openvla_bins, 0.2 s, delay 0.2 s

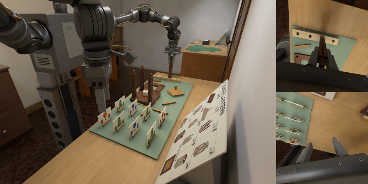R -98 27 439, 1 89 46, 4 46 -88, 58. L 264 -234 1195, 1 89 47, 88 22 -43, 22. Base. Camera 1312, -1 -89 -46

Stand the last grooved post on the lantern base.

128 128 128 128 128 128 135 119 118 101 128 128 128 0 128 128 128
